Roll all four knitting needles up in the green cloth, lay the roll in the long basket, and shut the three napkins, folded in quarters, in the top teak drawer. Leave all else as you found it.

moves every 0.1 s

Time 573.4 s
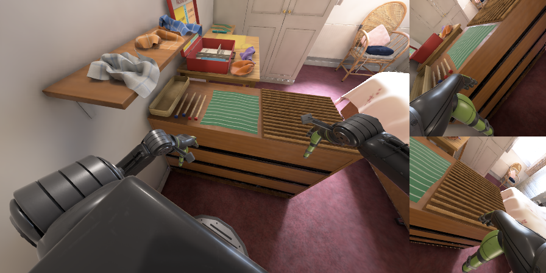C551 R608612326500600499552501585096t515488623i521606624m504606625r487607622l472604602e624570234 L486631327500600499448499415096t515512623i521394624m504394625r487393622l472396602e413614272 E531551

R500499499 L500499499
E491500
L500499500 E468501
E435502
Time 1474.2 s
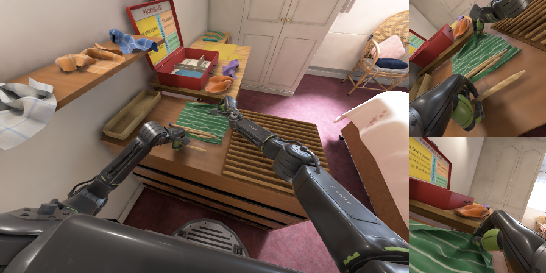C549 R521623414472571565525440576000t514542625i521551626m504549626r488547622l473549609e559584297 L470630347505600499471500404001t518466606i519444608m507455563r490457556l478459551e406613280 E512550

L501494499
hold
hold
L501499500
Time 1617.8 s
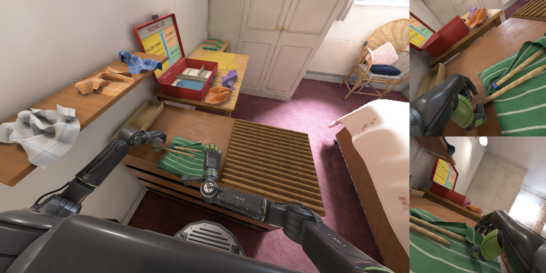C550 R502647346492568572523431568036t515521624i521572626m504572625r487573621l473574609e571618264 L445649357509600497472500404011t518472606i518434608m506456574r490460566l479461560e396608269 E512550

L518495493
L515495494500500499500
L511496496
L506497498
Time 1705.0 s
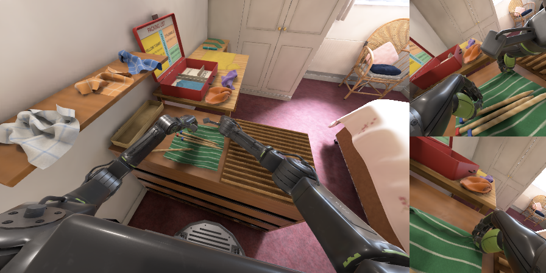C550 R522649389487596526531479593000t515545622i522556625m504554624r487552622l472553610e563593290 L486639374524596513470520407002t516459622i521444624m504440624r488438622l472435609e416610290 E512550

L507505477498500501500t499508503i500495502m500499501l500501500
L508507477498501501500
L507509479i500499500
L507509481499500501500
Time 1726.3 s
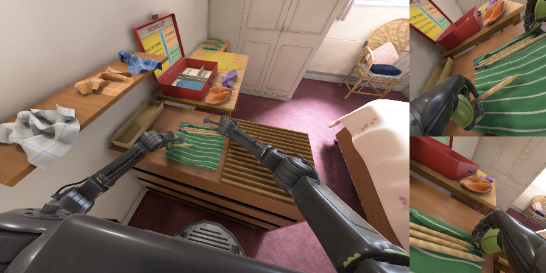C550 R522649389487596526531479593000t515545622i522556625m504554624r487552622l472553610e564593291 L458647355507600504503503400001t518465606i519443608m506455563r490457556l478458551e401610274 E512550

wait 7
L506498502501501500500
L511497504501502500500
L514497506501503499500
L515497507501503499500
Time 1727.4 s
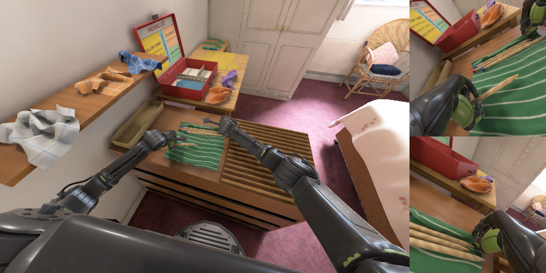C550 R522649389487596526531479593000t515545622i522556625m504554624r487552622l472553610e564593291 L461647357508600504500504400001t518465606i519443608m506455563r490457556l478458551e404611276 E512550

L517497507501503499500
L518496508501504499500
L519496509501504499500
L519497509501503499500
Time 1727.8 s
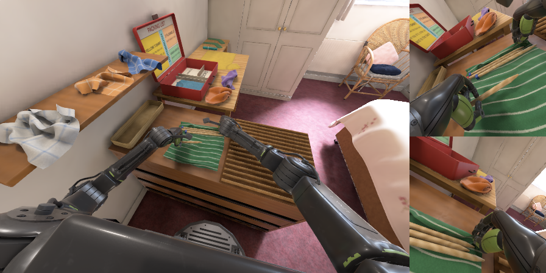C550 R522649389487596526531479593000t515545622i522556625m504554624r487552622l472553610e564593291 L469646361510599505495505400001t518465606i519443608m506455563r490457556l478458551e409612281 E512550

L519497509502503499500
L518498508502504499500
L518498508501504499500
L517500509501503500500
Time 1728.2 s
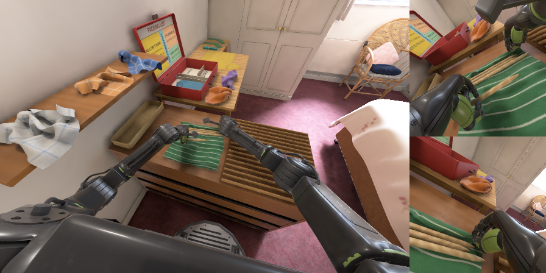C550 R522649389487596526531479593000t515545622i522556625m504554624r487552622l472553610e564593291 L477646365511599506490507401001t518465606i519443608m506455563r490457556l478458551e414613285 E512550

L519501510501503500500
L519502510501503500500
L518503510501503500500
L518504509501503500500
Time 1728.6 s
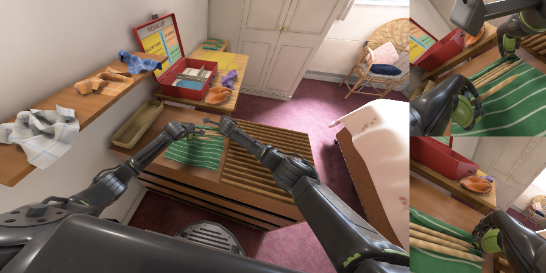C550 R522649389487596526531479593000t515545622i522556625m504554624r487552622l472553610e564593290 L485647370512599506485508401001t518465606i519443608m506455563r490457556l478458551e421613289 E512550

L516504508501503500500
L514504508501503500500
L510504506
L507504503500501500500
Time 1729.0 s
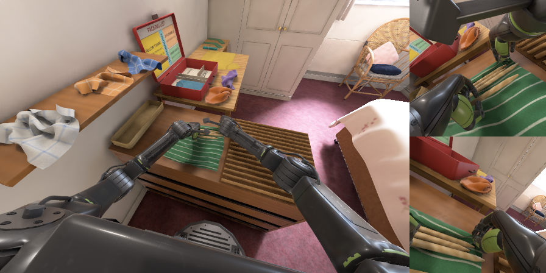C550 R522649389487596526531479593000t515545622i522556625m504554624r487552622l472553610e564593290 L490650373512599507481509402001t518465606i519443608m506455563r490457556l478458551e426613292 E512550

L504504501500501500500
L502504500
L501505500500501500500
L501506500
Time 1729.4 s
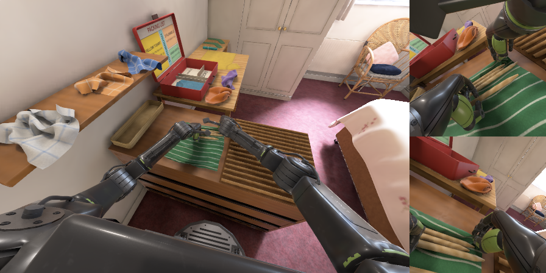C550 R522649389487596526531479593000t515545622i522556625m504554624r487552622l472553610e564593290 L491653374512599506480508402001t518465606i519443608m506455563r490457556l478458551e427613292 E512550

L501505499
L501505499
L500503500501501500500
L500502500
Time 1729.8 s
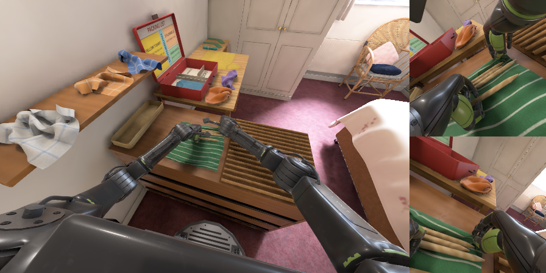C550 R522649389487596526531479593000t515545622i522556625m504554624r487552622l472553610e564593290 L492655374512599506479509403001t518465606i519443608m506455563r490457556l478458551e428614292 E512550

L500501499500500500500
hold
hold
hold
Lt500498499i500503499
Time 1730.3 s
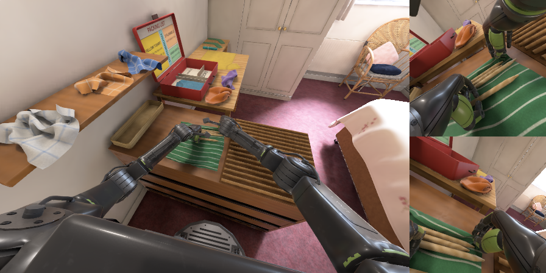C550 R522649389487596526531479593000t515545622i522556625m504554624r487552622l472553610e564593290 L492656374512599506479509403001t518465606i519443608m506455563r490457556l478458551e428614292 E512550

Lt499500500i500501500
Lt500502500i500498500
Lt500504500i500496499
Lt500506501i499493499m500501503r500501502l500501501
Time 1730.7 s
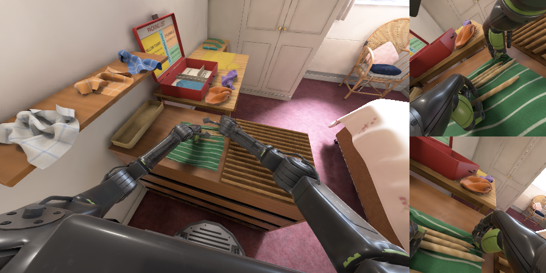C550 R522649389487596526531479593000t515545622i522556625m504554624r487552622l472553610e564593290 L492656374512599506479509403005t518468606i518440607m506455563r490457556l478458551e428614292 E512550

Lt500503500i499495500m500501506r501504503l501503503
Lm500500506r500501505l500501504
Lm500500506r500501503l501501503
Lm500501505r500499505l500499504
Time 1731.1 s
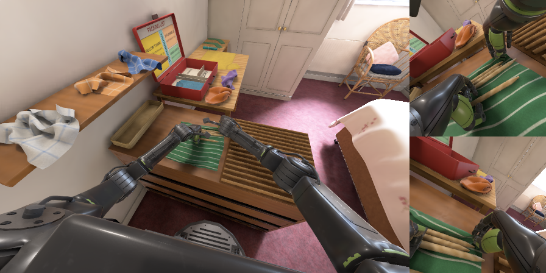C550 R522649389487596526531479593000t515545622i522556625m504554624r487552622l472553610e564593290 L492656374512599506479509403009t517470606i518436608m506456570r490459560l478460555e428614292 E512550

Lm500500502l501501504
Lm500500502r500499503l501501504
Lm500500502r500500502l500500502
Ll500500501
Lr500501501
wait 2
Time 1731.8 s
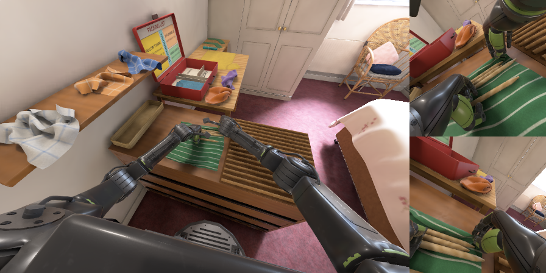C550 R522649389487596526531479593000t515545622i522556625m504554624r487552622l472553610e564593290 L492656374512599506479509403008t517470606i518436608m506456574r490459566l479461560e428614292 E512550

R501498500 L501496499t500501500
R501497501 L500494499
R501496502 L500493499
R502496503 L500493499i500499500
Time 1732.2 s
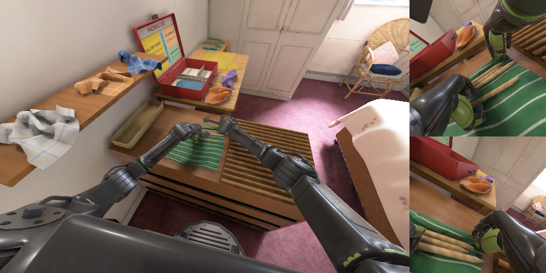C550 R522648390487596526531479593000t515545622i522556625m504554624r487552622l472553610e563592291 L492654374512599506479509403009t517471606i518436608m506456574r490460566l479461560e428613292 E512550

R502496504 L501492500
R502496504 L500491500
R502497504 L500491499
R503498504e497493504 L500491499t500502500i500498500
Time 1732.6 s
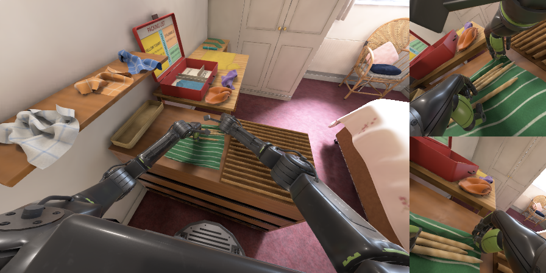C550 R523647392487596526531479593000t515545622i522556625m504554624r487552622l472553610e562591292 L491651374512599506479509403010t517471606i518435608m506456574r490460566l479461560e427613292 E512550

R502498504e496492505 L500491500
R502498504501500500500e496493504 L500491502t499504500i499497500
R503499504e495494504 L499490505501500499500
R503500505502500500500e494495503 L499489508502500498500t499504500i499496500
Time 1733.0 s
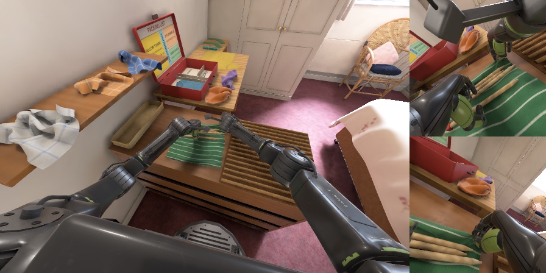C550 R524647394487596527531478593000t515545622i522556625m504554624r487552622l472553610e561588294 L491647376513599507479510403016t517475606i517432608m506456574r490460566l479461560e427612294 E512550

R503501505502500499500e492495503 L498489510502500498500
R503500506502500499500e490495503 L498489510501501498500t500503501i500497500
R503499506502500499500 L498490510501501498500i500498500
R503500504502500500500 L499490509502500498500t500504500i500497500
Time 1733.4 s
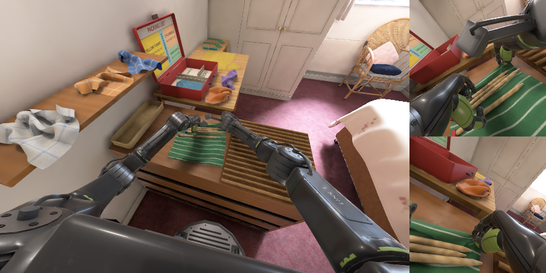C550 R525648397488595529530475592000t515545622i522556625m504554624r487552622l472553610e557586295 L490643381516598509478512403021t516478607i517428608m506456574r490460566l479461560e427610296 E512550

R503500503502500500500 L499492507502500498500
R502500502 L499494505
hold
L500498500
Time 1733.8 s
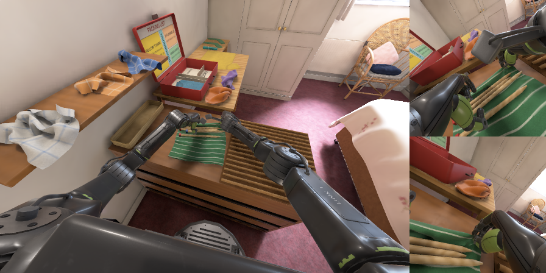C550 R525649399488595530530474592000t515545622i522556625m504554624r487552622l472553610e555586295 L490641383518598510479514403025t517481606i517426608m506456574r490460566l479461560e427609297 E512550

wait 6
Lt500500501i500499502m500500501
Lt501504509i499492510m499499512r500500503l501500501
Lt501514516i501481516m498488533r499499525l502503513
Lt499525515i503476513m498459546r497475550l499491538
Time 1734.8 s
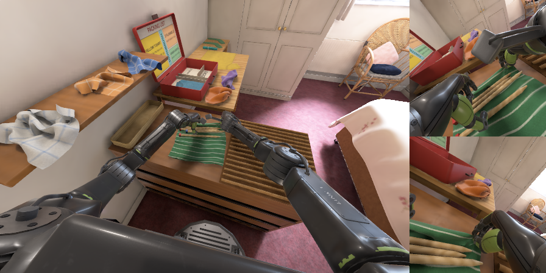C550 R525649399488595530530474592000t515545622i522556625m504554624r487552622l472553610e555586295 L490641383518598510479514403046t518491620i516409623m505451601r490461584l480464570e427609297 E512550

Lt499524507i504483505m499446535r495447550l493459546
Lt499515500i504493500m500458514r498438526l492436526
Lt499507499i502495499m500478501l492449503
L501498499m500488499r502482497l499475492
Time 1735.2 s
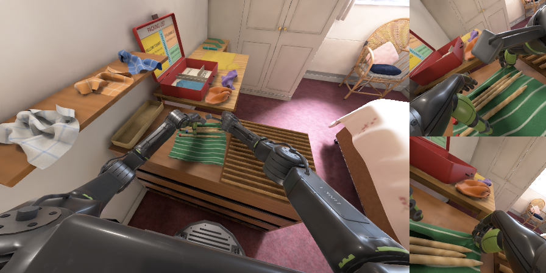C550 R525649399488595530530474592000t515545622i522556625m504554624r487552622l472553610e555586295 L490641383518598510479514403096t516512623i521395624m504399625r487397623l470401605e427609297 E512550

Lm500493500l501491495
hold
L500498501t499494501i500505501m500506500r500505500l500501501
L500497505498499500500m500505500
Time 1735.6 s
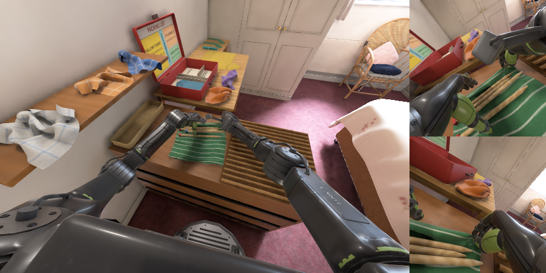C550 R525649399488595530530474592000t515545622i522556625m504554624r487552622l472553610e555586295 L490641384518598510479514403096t515508624i521398625m504397625r488397621l472399604e427609297 E512550

L499497508497498500500t500492501i500507501m500512500r500512500l500504502
R501499498 L499496511497498500500t500494500i500506500m500505500r500505500
L499495513497498500500t500488500i500512500m500512500r500512500l500508503
L499495514496498500500t500490500i500511500m500505500r500505500l500508503
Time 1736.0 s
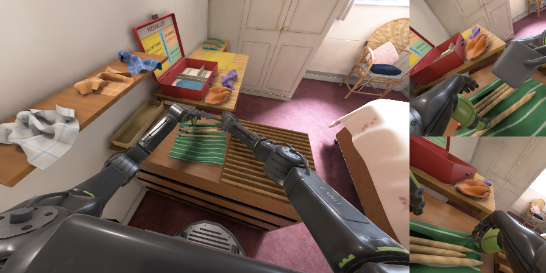C550 R525649399488595530530474592000t515545622i522556625m504554624r487552622l472553610e555586295 L489640389518598505482508402073t515497624i521409625m504409625r488409622l472406607e430606301 E512550

L498495514496498500500t500488500i500512500m500512500r500512500l500508503
L498495514496498500500t500498500i501500500m500501500r500506500l500506501
L499496512496498500500t500494500i500501500m500502500r500506500l500506501
L498497509497498501500t500492500i500509500m500509500r500507500l500509500
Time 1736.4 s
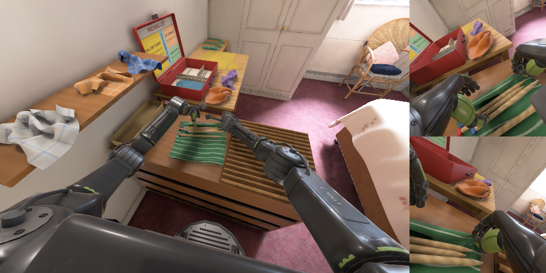C550 R525649398488595530530474592000t515545622i522556625m504554624r487552622l472553610e555586295 L488639395518598500484502401062t515490624i521414626m504413625r488416622l472415609e434601307 E512550

L498497507497498501500t500489500i500511500m500512500r500512500l500511500
L498498506497499500500t500490500i500512500m500512500r500510500l500510500
L498500505497499500500t500500499i500501500m500501500r500505500l500504500
L498501504498499501500t500496499i500504499m500501499r500504500l500504500
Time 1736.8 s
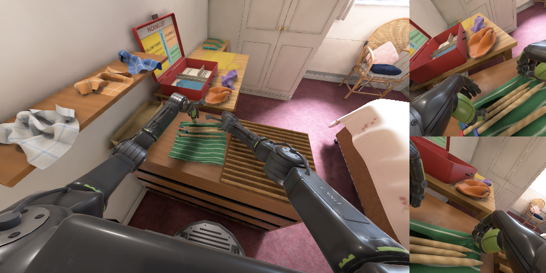C550 R525649398488595530530474592000t515545622i522556625m504554624r487552622l472553610e555586295 L487639398517598495486497401040t515480624i521426626m504425625r488428622l472426609e437598310 E512550

L499503503498498501500t500497500i500506500m500505500r500505500l500504500
L499503503497498500500t500497501i500505500m500505500l500504500
L499503503497499500500t500497500i500504500m500504500r500504500l500504500
L498504503498499501500t500496500i500504500m500505500
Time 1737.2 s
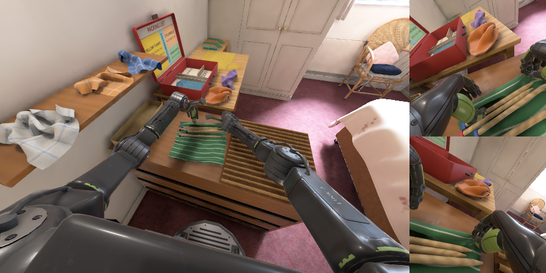C550 R525649398488595530530474592000t515545622i522556625m504554624r487552622l472553610e555586295 L486641399517598491488493401031t515477624i521432625m504430625r488433622l472431610e440596312 E512550

L498505503498499501500t500495500i500505500r500503500l500503500
L499505502498499500500m500505500
L499504502498499500500t500496500i500504500m500505500r500503500l500504500
L499503502t500496500m500504500
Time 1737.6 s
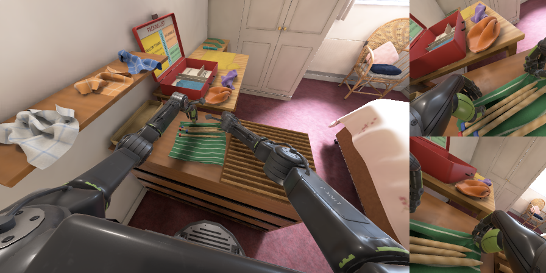C550 R525649398488595530530474592000t515545622i522556625m504554624r487552622l472553610e555586295 L485644401516598488490489401018t515471624i521438625m504437625r488437622l472435610e442594313 E512550

L499502501499499500500t500496500i500504500m500504500r500504500l500504500
L500502500t500498500i500501500m500501500
L500501500499500501500t500496499i500503499m500501500
Lt500498500i500501500m500501500
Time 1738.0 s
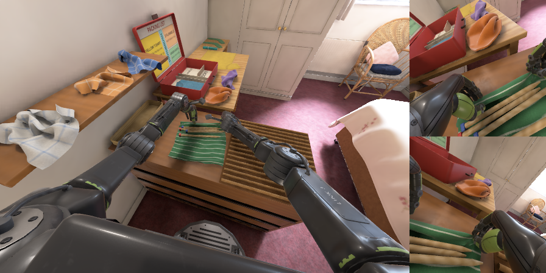C550 R525649398488595530530474592000t515545622i522556625m504554624r487552622l472553610e555586295 L485645402516598486491488401011t515467624i521441625m504439625r488440622l472438610e444592314 E512550

L501498499500500500500t500497500i500502500
Lt500494498i500504499m500502499
Lt499500500i500499500m500501500
hold
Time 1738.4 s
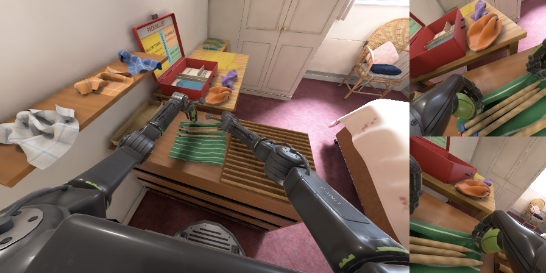C550 R525649398488595530530474592000t515545622i522556625m504554624r487552622l472553610e555586295 L485645402516598486491488401005t515463623i521443625m504441625r488440622l472438610e444592314 E512550

L500500498
L500502498t500501500
L501504498
L501505498
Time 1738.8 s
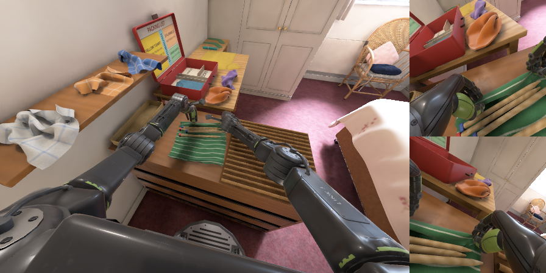C550 R525649398488595530530474592000t515545622i522556625m504554624r487552622l472553610e555586295 L485646402516598486491488401010t515465624i521441625m504441625r488440622l472438610e444592314 E512550

L501505498501500500500
L501505498t500501500
L501505497t501497499i500502499m500501499
L500505498t500500501i500501500m499500500
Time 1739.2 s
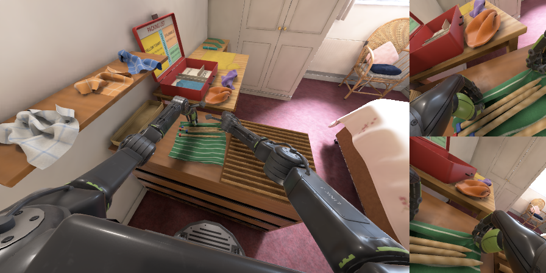C550 R525649398488595530530474592000t515545622i522556625m504554624r487552622l472553610e555586295 L485650401516598487491488401008t515464623i521442625m504441625r488440622l472438610e445594313 E512550

L500504498501500500500t500498500i500501500m500501500r500506500l501505500
L501502498t501494498i500503499m500502499
Lt500501500i500499500m500500501r500499500l500499500
Li500499501m500499501
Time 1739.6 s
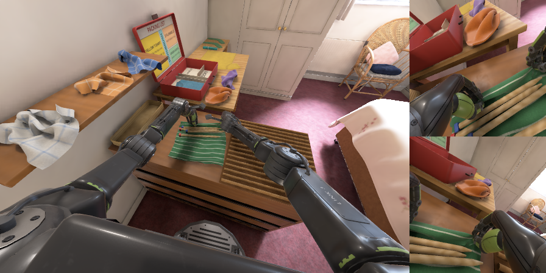C550 R525649398488595530530474592000t515545622i522556625m504554624r487552622l472553610e555586295 L485651401516598488491489401006t515463623i521442625m504442625r488443622l472441610e445594313 E512550

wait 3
Li500499500m500499500r500499500l500499500
L500499498t500502501i500497500m500497500r500497500l500497500
L500499497501500500500
Lt500503500i500497500m500497500r500497500l501497500
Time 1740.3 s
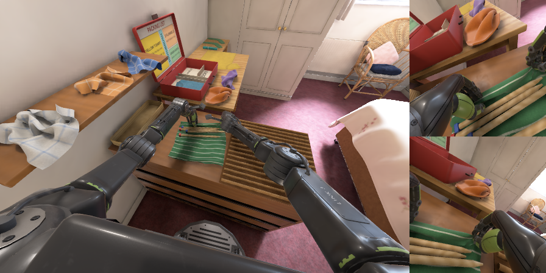C550 R525649398488595530530474592000t515545622i522556625m504554624r487552622l472553610e555586295 L485651401516598488491489401012t515466625i521440626m504439626r488439622l472437610e444595312 E512550

L500498497501500500500
L500498496501500500500t500503500i500498500m500498500r500498500l500498500
L500499496501500500500
L501499496502500500500t500503500i500497500m500497500r500498500l500498500
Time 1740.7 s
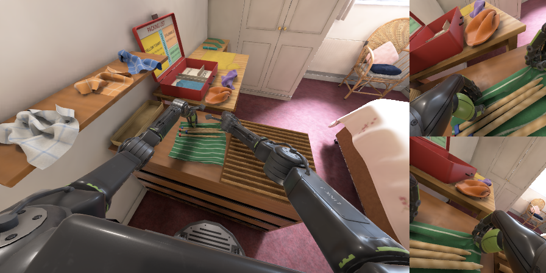C550 R525649398488595530530474592000t515545622i522556625m504554624r487552622l472553610e555586295 L485651400516598489491491401017t515469624i521437626m504437626r488436622l472434610e443596311 E512550

L501499496t500503500m500498500
L500499496501500500500t500504500i500497500m500497500r500497500l500497500
L500498497t500504500
L500498497501500500500i500498500m500498500r500497500l500497500
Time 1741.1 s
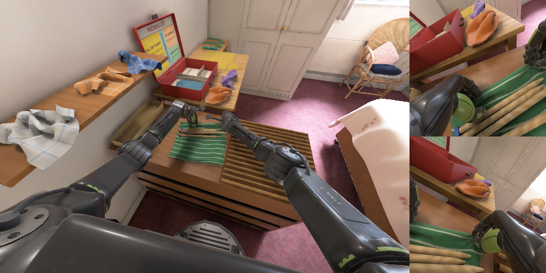C550 R525649398488595530530474592000t515545622i522556625m504554624r487552622l472553610e555586295 L485651399517598491491493401023t515472624i521434626m504434626r488433622l472432610e441598310 E512550

hold
L500499497501500500500t500502500i500498500m500498500r500498500l500498500
hold
hold
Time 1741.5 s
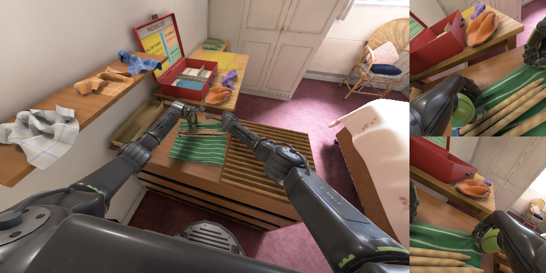C550 R525649398488595530530474592000t515545622i522556625m504554624r487552622l472553610e555586295 L485651398517598492491494401028t515475624i521431626m504431626r488431622l472429610e440599309 E512550

L501498498
Le498498502
hold
L501498499501500500500
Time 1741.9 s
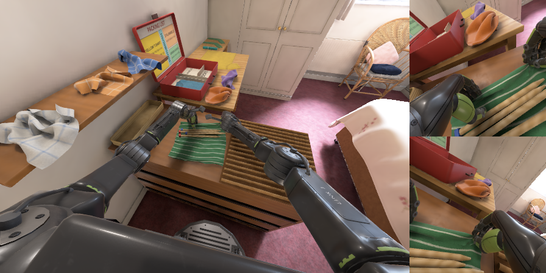C550 R525649398488595530530474592000t515545622i522556625m504554624r487552622l472553610e555586295 L485651398517598492491494401029t515475624i521431626m504431626r488430622l472429610e439599309 E512550

L501498499
hold
hold
hold
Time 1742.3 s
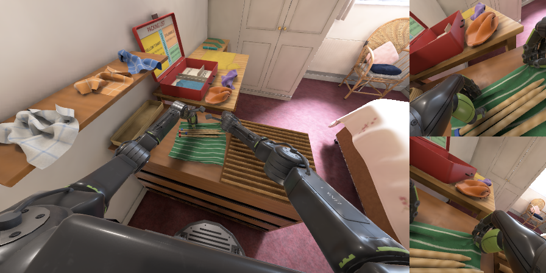C550 R525649398488595530530474592000t515545622i522556625m504554624r487552622l472553610e555586295 L485651398517598493491495401029t515475624i521431626m504431626r488430622l472429610e439599309 E512550

hold
hold
Lt500501500i500499500m500499500r500499500l500499500
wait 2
L500498498
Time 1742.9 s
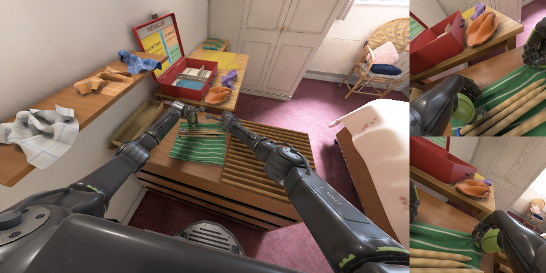C550 R525649398488595530530474592000t515545622i522556625m504554624r487552622l472553610e555586295 L485651398517598493491495401031t515476624i521430626m504430626r488429622l472428610e439599309 E512550

Lt500501500i500499500m500499500r500499500l500499500
L500499498
hold
L501498498502500500500t500501500
L501498498505500500500t500502500l500499500
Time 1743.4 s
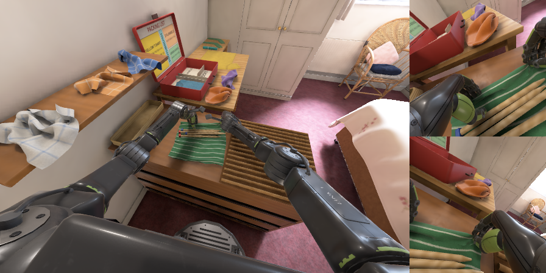C550 R525649398488595530530474592000t515545622i522556625m504554624r487552622l472553610e555586295 L485651398517598494491496401032t515476624i521429626m504429626r488429622l472427610e439599309 E512550

L501497497509500499500
L501497497511500499500
L501497497514500499500
L501497497516500499500i500499500m500499500r500499500
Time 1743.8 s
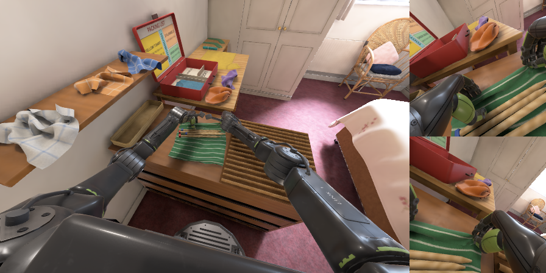C550 R525649398488595530530474592000t515545622i522556625m504554624r487552622l472553610e556586295 L485650398518598507491509401033t515477624i521429626m504429626r488429622l472426610e434605303 E512550

L501497497517500498500
L501497497517500498500
L501498497516500499500
L501498497514500499500
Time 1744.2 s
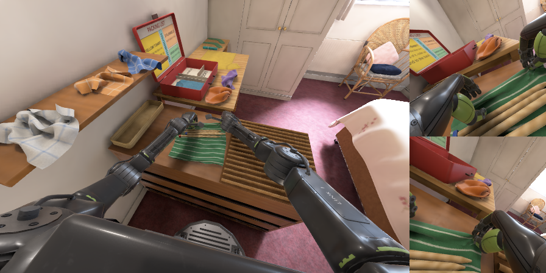C550 R526649398488595530530474592000t515545622i522556625m504554624r487552622l472553610e556586295 L485649398520592534491536407034t515478624i521428626m504428626r488428622l472426610e431612295 E512550

L501498497511500499500
L501498498509500499500
hold
hold
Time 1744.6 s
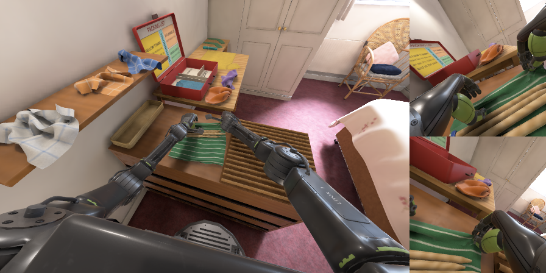C550 R526649399488595530530474592000t515545622i522556625m504554624r487552622l472553610e555586295 L486649398522587545492547412034t515478624i521428626m504428626r488428622l472426610e433616290 E512550

hold
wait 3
L502498498501500500500r500501500
L504499498502500500500t500499500i500502499m500501499l500501500
L505500498503500499500i500501499
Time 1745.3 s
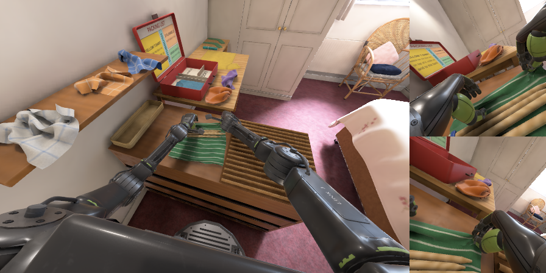C550 R525649399488595530530474592000t515545622i522556625m504554624r487552622l472553610e555586295 L486649398522586546492549413034t515478624i521429625m504429625r488428622l472426610e433616290 E512550

L506500498503500499500i500501500r500501500
L506499498503501499500t501496499i500502500m500501500
L506499498503501499500t501494499i500504500m500502500r500501500l501501500
L505499499503500500500t501492499i500505499m500503500
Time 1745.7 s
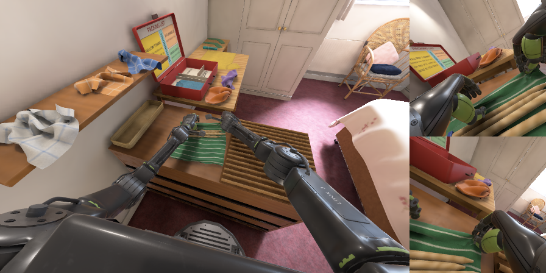C550 R525649399488595530530474592000t515545622i522556625m504554624r487552622l472553610e555586295 L489649398524583550492553415027t515474623i521432625m504430625r488429622l472427610e436618288 E512550

L503499500502500500500t501493499i500504499
L502499501502500500500t499505501i500497500m500499500
L501499502502500500500i500496501
L502499502502500499500
